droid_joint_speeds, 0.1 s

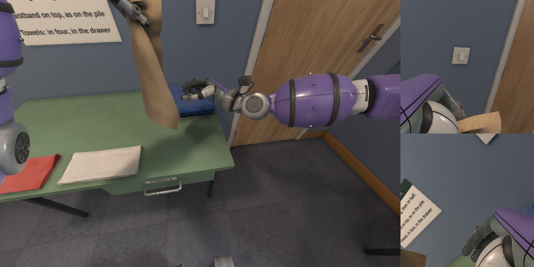R joints 125 52 -116 112 130 21 43, 574 -23 1007, 12 98 -15, 99 -12 0, 42, tips 15 19 124, 21 75 126, 4 75 125, -12 76 122. L joints 103 26 -22 101 72 -91 58, 549 46 1197, -6 -71 -70, -98 18 -9, 0, tips 14 -38 125, 20 -52 126, 3 -50 125, -12 -45 121. Torso joints 368. Base. Head -9 49. Camera 182 -12 1244, 65 -10 -75, -15 -99 0

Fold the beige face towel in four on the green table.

[-0.02, -0.06, 0.01, -0.02, 0.06, 0.09, -0.03, 0.56, 0.000, 0.000, 0.000, 0.000, 0.000, 0.000, 0.000, 0.000, 0.000, 0.000, 0.000, 0.000, 0.00, 0.00, 0.00, 0.00, 0.00, 0.00, 0.00, 1.00, 0.000, 0.000, 0.000, 0.000, 0.000, 0.000, 0.000, 0.000, 0.000, 0.000, 0.000, 0.000, 0.000, 0.000, 0.000, 0.00, 0.00, 0.00]
